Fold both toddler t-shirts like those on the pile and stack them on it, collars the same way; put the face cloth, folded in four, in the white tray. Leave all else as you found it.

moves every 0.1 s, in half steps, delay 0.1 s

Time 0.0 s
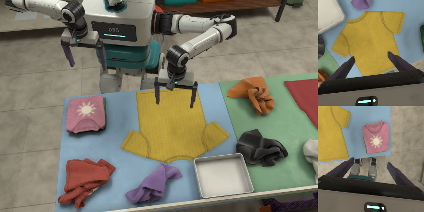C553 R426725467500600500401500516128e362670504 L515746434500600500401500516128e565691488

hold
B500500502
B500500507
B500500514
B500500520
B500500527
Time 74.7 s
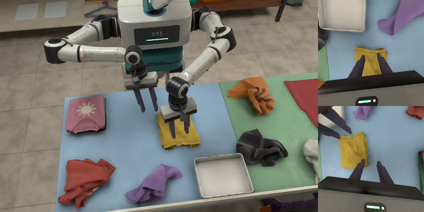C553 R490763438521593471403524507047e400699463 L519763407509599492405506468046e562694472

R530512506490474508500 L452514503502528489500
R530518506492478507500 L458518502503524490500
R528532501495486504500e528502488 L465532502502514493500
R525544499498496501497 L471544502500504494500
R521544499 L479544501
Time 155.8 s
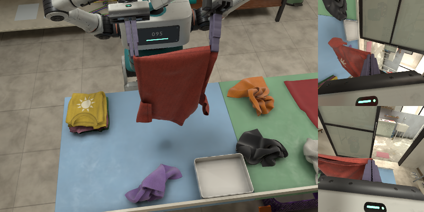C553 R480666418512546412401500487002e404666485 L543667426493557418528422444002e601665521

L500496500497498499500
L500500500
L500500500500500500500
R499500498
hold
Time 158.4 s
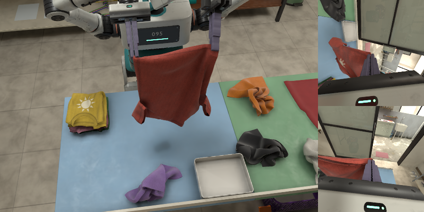C553 R480666418511546412401500488002e405665485 L543666425495555417528421446002e600664521

hold
hold
hold
hold
hold
hold
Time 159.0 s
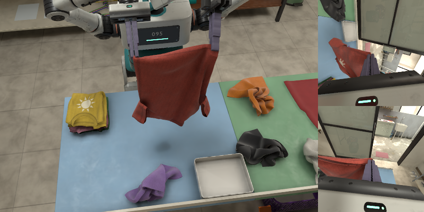C553 R480666418511546412401500488002e405665485 L543666425495555417528421446002e600664521

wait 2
R497500492 L500500494
R496500484503500501500 L501500485
R495500474 L501502474501500497500
R495500468 L501500468
R493500462 L499500462499500496500
R494500460502500499500 L500500460
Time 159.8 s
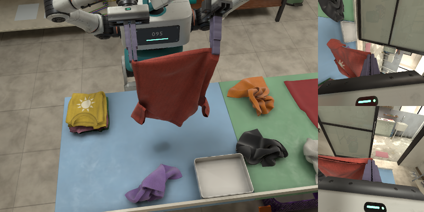C553 R479666412511547413401500488002e405666484 L544666420496556417527421445002e598664518

R495500457 L502500459499500498500
R497502456 L504500458499500498500
R498502458501500502500 L502500459499500496500
R500500460 L504500458499500496500
R504500458 L504500458
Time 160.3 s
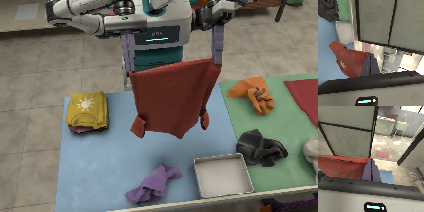C553 R478666400511549414401500488002e409669479 L544666408498556417524420445002e592664509

R504502458497500499500 L504502458497498499500
R505504460 L505504460496498499500
R505506460496502499500 L506506459496500499500
R506508459496500499500 L506508459496500499500
R504510458496500499500 L506510457496498499500
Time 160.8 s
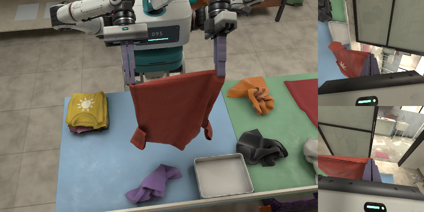C553 R479667390511548413401500488002e412670476 L545667398498555416524419446002e589666505

R503508461 L503508463496498499500e488502485
R505508466496500499500 L503508467496500499500e490502489
R504506475 L504506475
R502506482 L502506482
L501502491
